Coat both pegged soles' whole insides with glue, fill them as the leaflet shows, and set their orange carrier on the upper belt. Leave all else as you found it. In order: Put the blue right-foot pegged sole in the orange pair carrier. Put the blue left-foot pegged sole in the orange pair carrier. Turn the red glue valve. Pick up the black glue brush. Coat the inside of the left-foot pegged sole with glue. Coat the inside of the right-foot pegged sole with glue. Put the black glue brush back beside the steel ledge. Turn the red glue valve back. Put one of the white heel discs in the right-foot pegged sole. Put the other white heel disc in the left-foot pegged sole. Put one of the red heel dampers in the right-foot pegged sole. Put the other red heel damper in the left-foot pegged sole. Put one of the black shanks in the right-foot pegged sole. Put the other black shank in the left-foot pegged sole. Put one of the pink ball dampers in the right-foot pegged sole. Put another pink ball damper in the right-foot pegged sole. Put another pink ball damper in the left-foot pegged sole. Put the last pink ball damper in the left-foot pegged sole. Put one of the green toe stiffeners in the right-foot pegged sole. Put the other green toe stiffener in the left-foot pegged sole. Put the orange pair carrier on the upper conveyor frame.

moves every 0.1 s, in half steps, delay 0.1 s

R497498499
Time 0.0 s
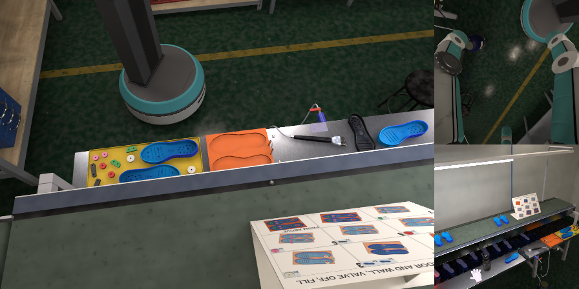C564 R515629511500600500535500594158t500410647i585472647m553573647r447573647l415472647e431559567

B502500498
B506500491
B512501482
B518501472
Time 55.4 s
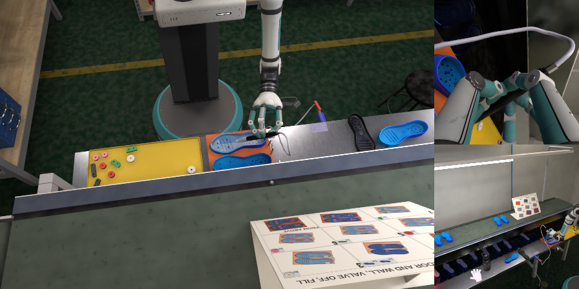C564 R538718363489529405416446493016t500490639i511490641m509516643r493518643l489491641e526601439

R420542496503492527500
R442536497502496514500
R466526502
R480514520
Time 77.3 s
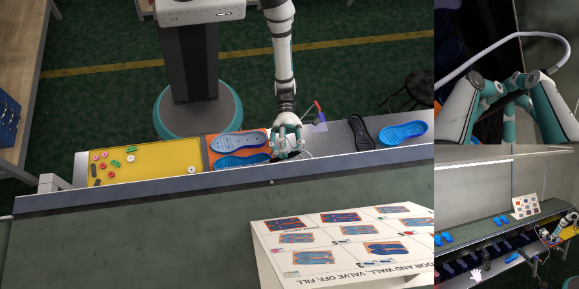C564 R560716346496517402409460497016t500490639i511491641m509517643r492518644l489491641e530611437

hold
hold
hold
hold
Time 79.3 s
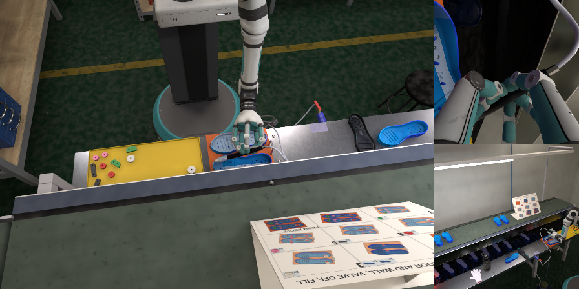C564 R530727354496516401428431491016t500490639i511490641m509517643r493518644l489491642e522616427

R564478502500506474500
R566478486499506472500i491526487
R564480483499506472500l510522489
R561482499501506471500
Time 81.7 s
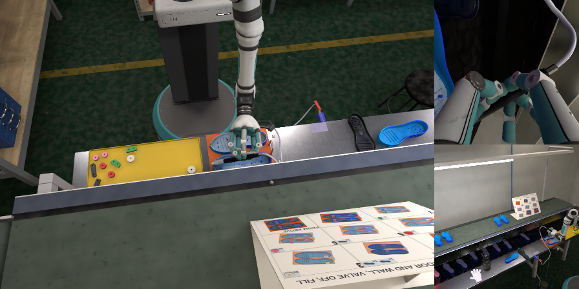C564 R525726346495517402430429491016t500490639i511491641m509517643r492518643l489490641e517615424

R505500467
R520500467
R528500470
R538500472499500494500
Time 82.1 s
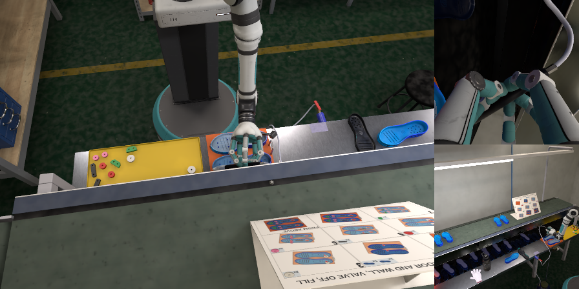C564 R528727339495517402430429491016t500490639i511491641m509517643r492518643l489490641e517617423

R547496477499502487500
R559488490499502478500
R566480506499504472500
R568476520498504470500
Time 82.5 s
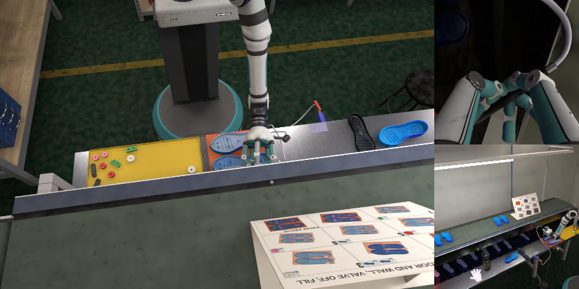C564 R539725336496518402422438492016t500490639i511490641m509517643r493518643l489491641e521618425

R566478530498504470500i490526487r499466479l509521490
R562480527498504470500
R559482520499504472500
R549486511498504477500
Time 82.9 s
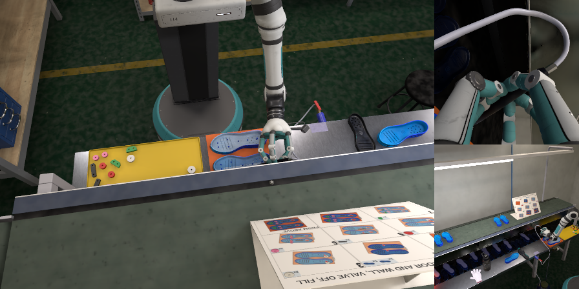C564 R553721342496518402411456496016t500490639i511490641m509517643r493518643l489491641e528616432

R536488508497504484500
R525486517498502490500
R514478527499500494500
R492468521500498500500
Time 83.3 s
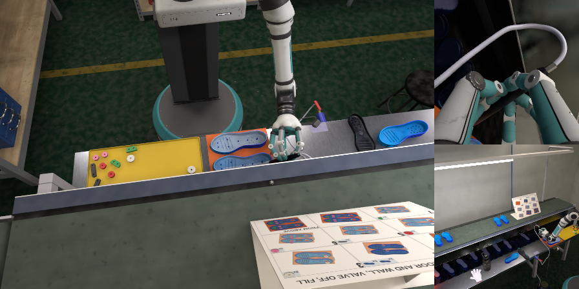C564 R561718346496518402406465498016t500490639i511490641m509517643r492518643l489491641e532614437

R473464508499498507500
R476476500
R489490500
hold
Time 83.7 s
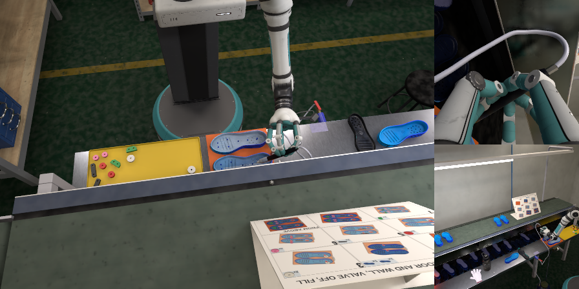C564 R557713346496517402407462497016t500490639i511491641m509517643r492518644l489491641e530610437

hold
hold
R459502501500498515500
R420508498502496530500t500509494m497468478l509520490
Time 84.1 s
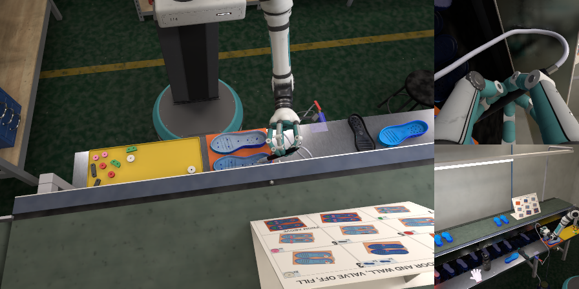C564 R555714346496517402409458497016t500490639i511491641m509517643r492518644l489491641e529609437

R403516497503494536500
R403526499501494537500
R409540501502494534500
R417546499502496530500
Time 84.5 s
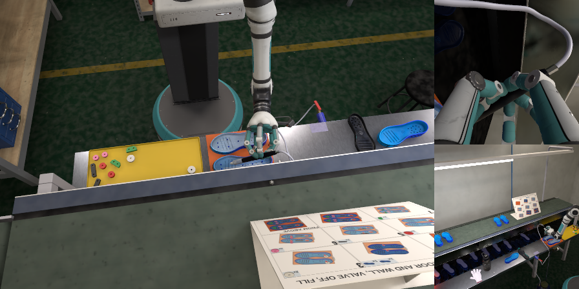C564 R535720345496517402423436492016t500490639i511491641m509517643r492518643l489490641e521611429

R438538499500498520500
R462526503
R479512518
R488504533
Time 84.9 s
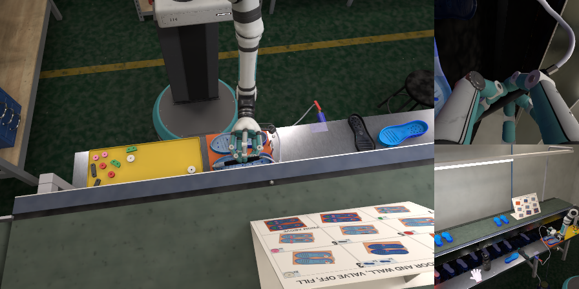C564 R525726346496517402429430491016t500490639i511491641m509517643r492518644l489490641e518615424

R503506538
R516508537
R530500533501502493500
R541490530500504485500
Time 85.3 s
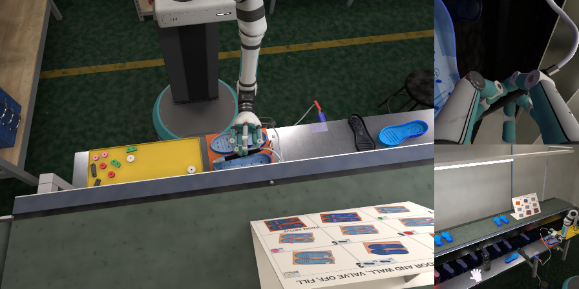C564 R528727353496517402429430491016t500490639i511490641m509516643r493518644l488491642e521616426

R556482517499504478500
R564480502500506474500
R566478486501506471500
R566478482501506471500
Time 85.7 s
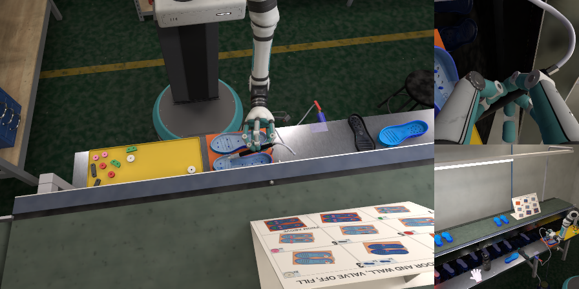C564 R542724354496517402417444494016t500490639i511490641m509517643r492518644l489491642e529614434

R563480499499506472500
R559482520499504472500
R547486523500504476500t501509493i491527487m497469479l511519489
R537490514500504480500
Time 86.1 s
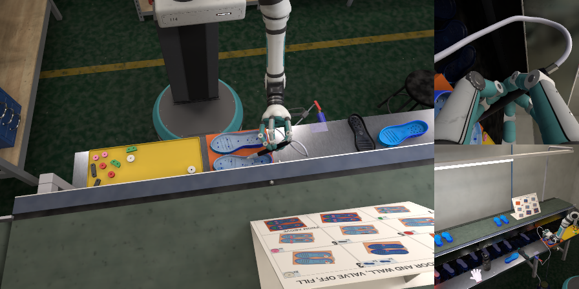C564 R555720356495517402408460498016t500490639i511490641m509516643r493518644l488491642e533613439

R530490500501502487500
R523490488500502491500
R520488476
R514484472
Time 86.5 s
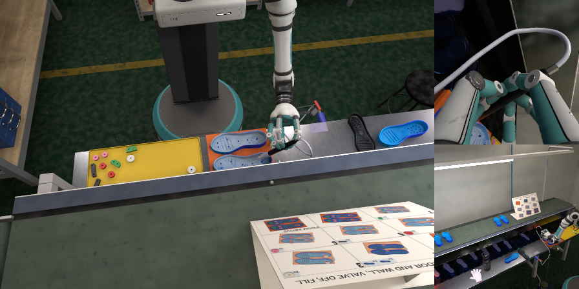C564 R560719354495517402406466499016t500490639i511490641m509517643r493518644l489491642e535613440

R493472479501498502500
R467464488501498506500
R434476494502496519500
R413498497501494532500
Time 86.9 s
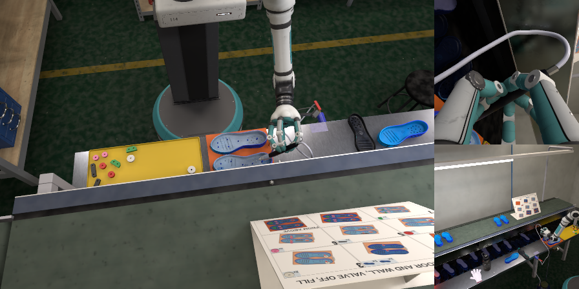C564 R555714350496518402408460497016t500490639i511490641m509517643r492518644l489490641e530608438

R403516497501494537500
R403526499501494537500
R404540501501494537500
R413548501501494532500
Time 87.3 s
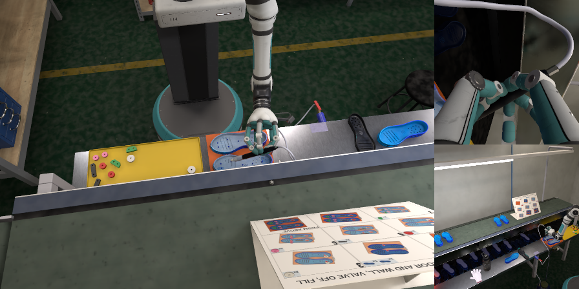C564 R534719349496517402423436492016t500490639i511490641m509517643r492518644l489490641e522610430

R442540502500498520500
R470526500501500506500
R476512491
R476502480500500500500
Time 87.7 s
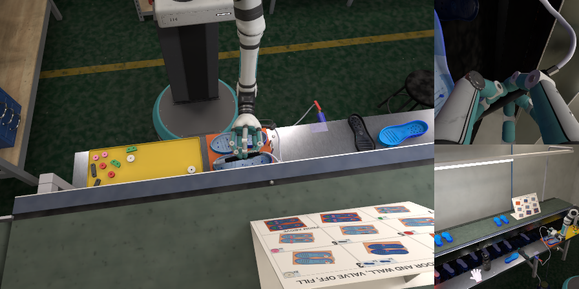C564 R526726348496517402429430491016t500490639i511491641m509517643r492517644l489490641e518615425

R489496470
R507498466
R522500466
R530500469
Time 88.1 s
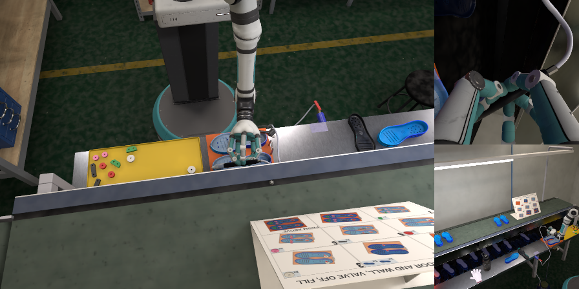C564 R526726342495517402429430491016t500490639i511491641m508517643r492517643l489490641e516616423

R536500473499500494500
R545496478498500486500
R559488490497502477500
R567482503499504472500
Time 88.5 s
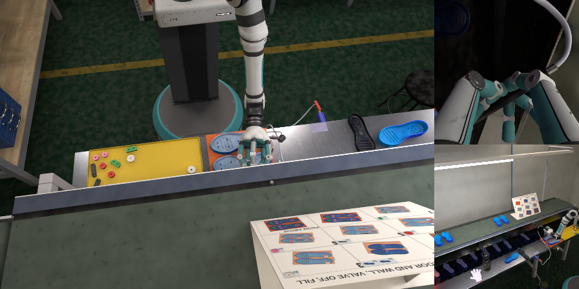C564 R537726336496517402423436492016t500490639i511490641m509517643r492518643l489490641e521618425

R568478520498504470500
R566476530498504470500t501509494i490526487m498468480l509521490
R562480527498504470500
R561482519498504470500
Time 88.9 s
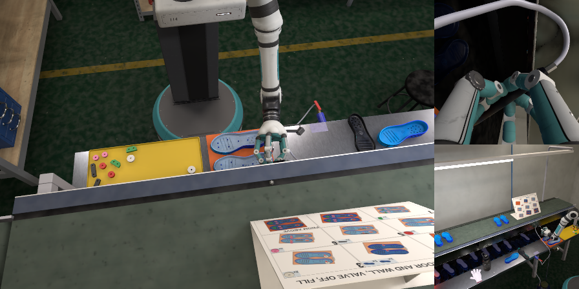C564 R550722341496518402413451495016t500490639i511490641m509517643r492518643l489491641e526617430

R549486511498504477500
R536488508498504481500
R523486518499502487500
R512480527
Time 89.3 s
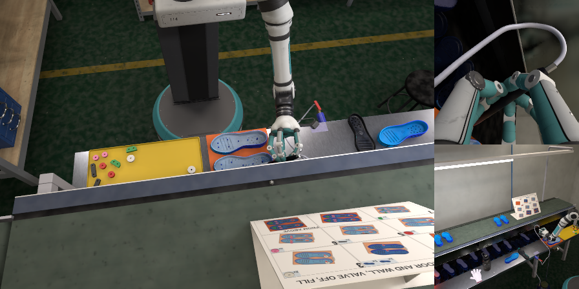C564 R560719344495518402406466498016t500490639i511490641m509517643r493518643l489491641e532616436

R494468520499498503500t501509494l510519490
R475462507499498507500
R476474500
R489490500
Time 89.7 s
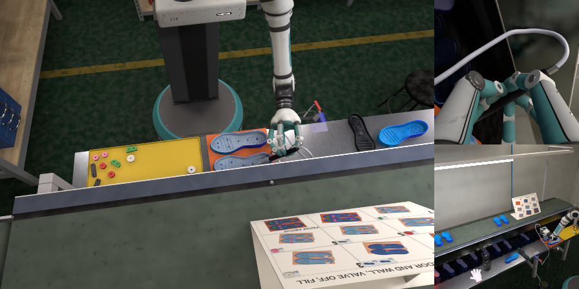C564 R558714346496517402407464497016t500490639i511491641m509517643r492518643l489490641e531610438

hold
hold
hold
R459500501501498517500
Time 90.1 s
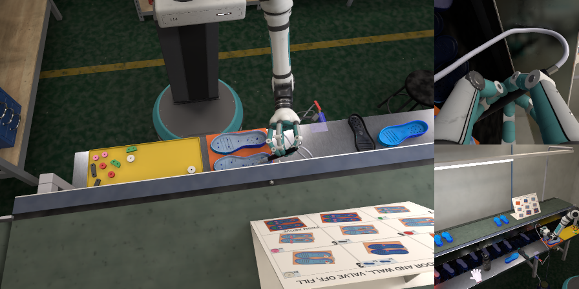C564 R558713346496517402407464497016t500490639i511491641m509517643r492518643l489490641e530609437

R421506500501496532500
R403516497502494539500
R405526498502494539500
R408538499501494537500
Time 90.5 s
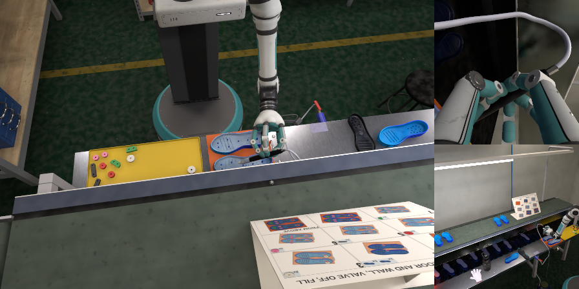C564 R540717345495517402420441493016t500490639i511491641m509517643r492518643l489490641e523609431

R415546500501494532500
R437540501502496519500
R462528503501500506500
R479514516
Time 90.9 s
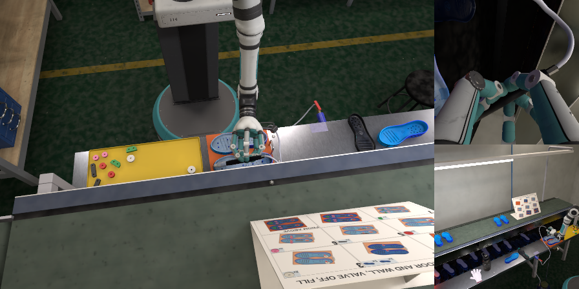C564 R526726345496518402430429490016t500490639i511491641m509517643r492518643l489490641e517615424

R489506531
R503506538
R517506538
R530500535499502494500
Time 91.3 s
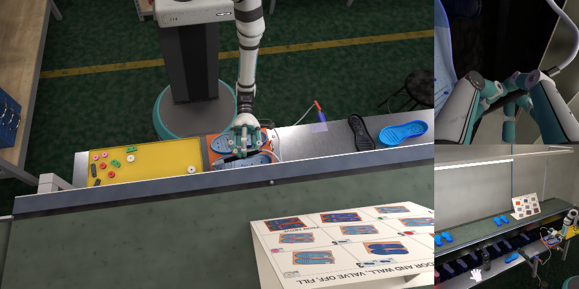C564 R526727351496517402430429491016t500490639i511490641m509517643r492518644l489490642e519616425

R541490530500504485500
R553482516501504478500
R564478502500506474500
R567478488499506472500
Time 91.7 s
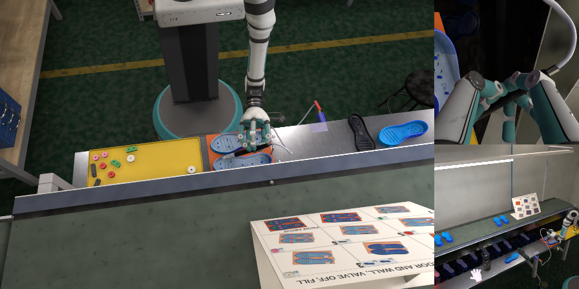C564 R536725355496517402423437492016t500490639i511490641m509517643r492518644l489491642e526615431

R566480482501506471500
R562480497501506471500
R559482520499504472500
R548486525498504477500
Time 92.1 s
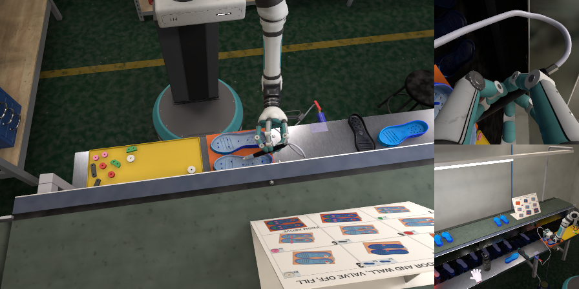C564 R552721355495517402410456497016t500490639i511490641m509517643r492518644l489491642e532613438

R539490514500504480500
R530490498501502487500t501510494i491526488m497469480l511519489
R521490489500502491500t501510494
R518488477t501509493
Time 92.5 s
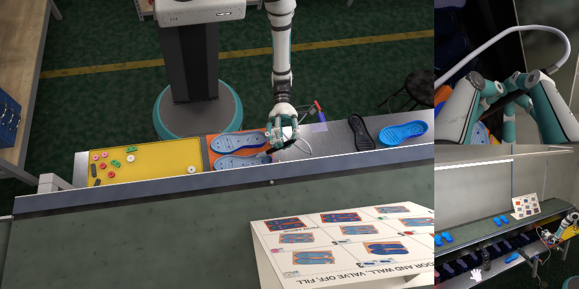C564 R560719355495517402406465499016t500490639i511490641m509517643r492518644l489491642e535613440

R516484471
R495474478501498502500
R467466488501498506500
R434476494502496519500
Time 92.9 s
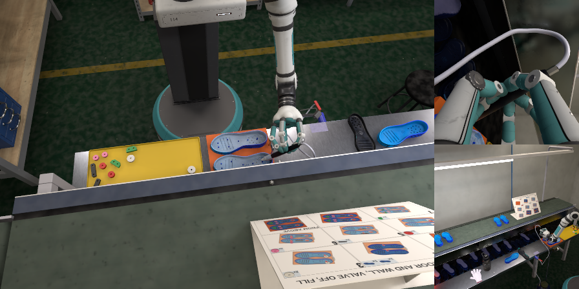C564 R559714350495517402407463498016t500490639i511491641m509517643r492518644l489490641e532610439

R413496497501494532500
R403516499501494537500
R402526499502494539500
R404538501501494537500
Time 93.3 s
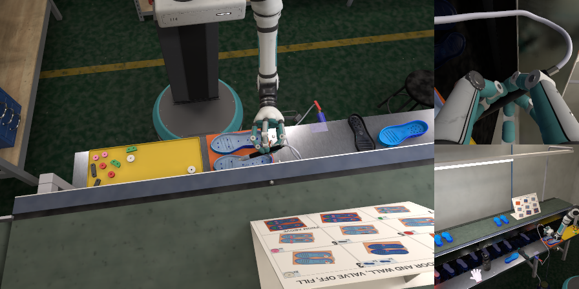C564 R542716349496517402418444494016t500490639i511491641m509517643r492518644l489490641e526608435

R413548501501494532500
R442542502502496519500
R469526498501500506500t501510494l510521489
R476510491
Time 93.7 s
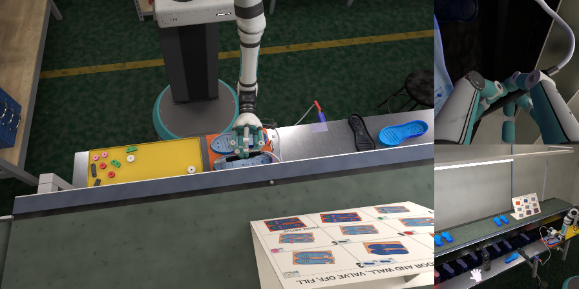C564 R527725349496518402430429490016t500490639i511491641m509517643r492518644l489490641e519613426

R476502480
R489498470
R505500467t501509493i490525487m498467479
R520500465
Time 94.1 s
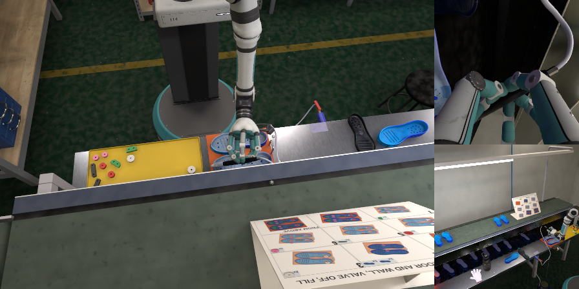C564 R525726343495518402430429491016t500490639i511491641m508517643r491518644l489490641e516616423

R528500470
R539500474498500495500
R547496477498500486500
R559488490499502478500
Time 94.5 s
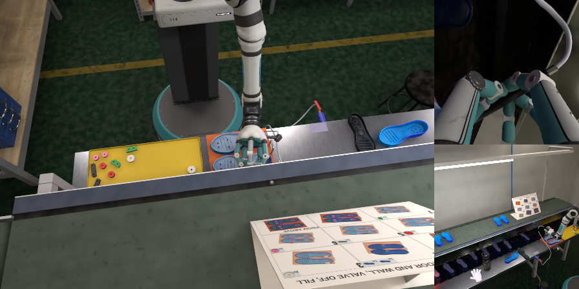C564 R533726336495517402427432491016t500490639i511491641m509517643r492518644l489490641e519618424

R565480504499504472500
R568476520498504470500
R566478530498504470500
R562480527498504470500
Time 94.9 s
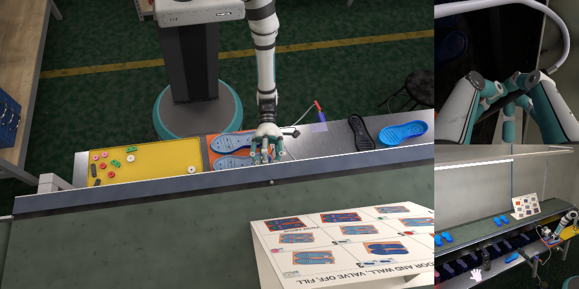C564 R546723339496518402416446494016t500490639i511491641m509517643r492518644l489491641e524617428

R559482520497504473500
R549486511498504477500
R537490510498504481500
R525486517499502487500
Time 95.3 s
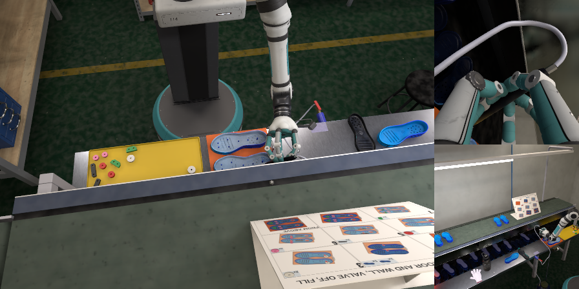C564 R559720343495518402407463498016t500491639i511491641m509517643r492518644l489491641e531616435

R513480525
R493468518499500503500
R473464508499500507500
R475474502
